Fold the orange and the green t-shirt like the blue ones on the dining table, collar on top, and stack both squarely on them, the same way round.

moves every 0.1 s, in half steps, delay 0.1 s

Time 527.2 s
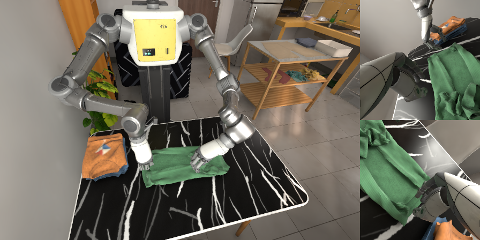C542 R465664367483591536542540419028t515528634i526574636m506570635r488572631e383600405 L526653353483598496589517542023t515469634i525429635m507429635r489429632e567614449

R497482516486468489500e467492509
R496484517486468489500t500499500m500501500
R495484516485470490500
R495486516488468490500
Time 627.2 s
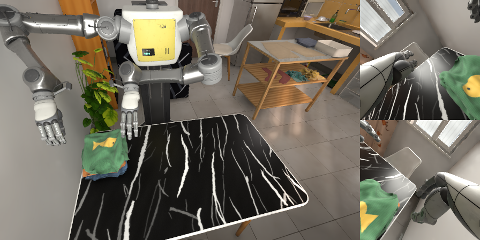C542 R389625362510597480539478411046t514520634i525581635m507581635r488582632e319549456 L450628383503598479487521597039t530396602i529345605m504335610r481344606e534577422

L502490501500502500500
hold
hold
R504490501498498499500t500498500i500502500m500502500r500502500 L527496512499506502500
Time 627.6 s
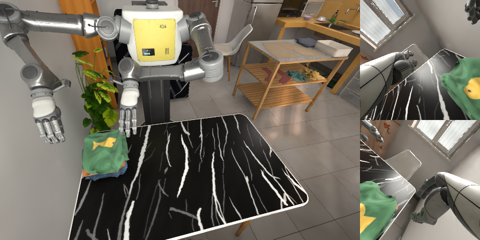C542 R389623361510597478541476412046t514520634i525581635m507581635r488582632e319548457 L450625382503598480488520597039t530396602i529345605m504335610r481344606e534574421

R505482497t499495500i500506500m500506500r500506500 L552492519499514502500
R508478494497500500500t499492500i500509500m500509500r500509500 L563488524500518500500
R509478495t498490500i500510500m500510500r500510500 L563490524500516500500e577484516
R505480497498500499500t498489500i500510500m500510500r500510500 L560490521500516500500e574480520
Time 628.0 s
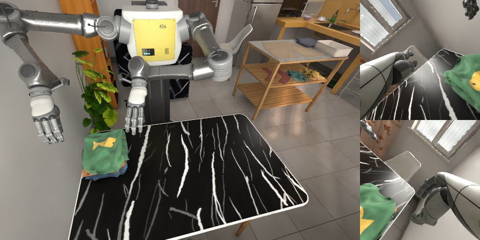C542 R390620360511597478542475413056t513515634i525587635m507587635r488588632e320547457 L458624385501598479496521598039t530396602i529345605m504335610r481344606e546573423

R502480494497500497500t498489499i500510500m500510500r500511500 L559490520500516500500
R502480494t498490499i500510500m500510500r500510499 L559490523502518501500
R507480495497500500500t499494500 L562490522502518501500
R508478496497500500500 L563490521500516500500e575482538
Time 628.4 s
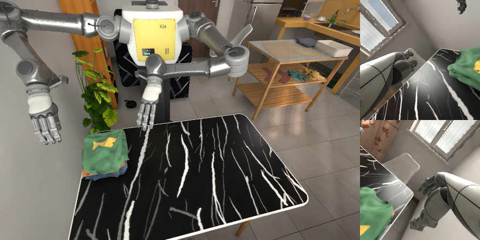C542 R390616359512596476541474413080t511503634i525599635m507599635r488600632e320546456 L469622389498598478507522597039t530396602i529345605m504335610r481344606e563570429

R507478495 L560492521501516498500e571480540
R504480495498500499500 L560496521503516500500e573484547
R503480497 L560502521503516500500e573488552
R504480498497500500500 L560502521503516500500e567488554
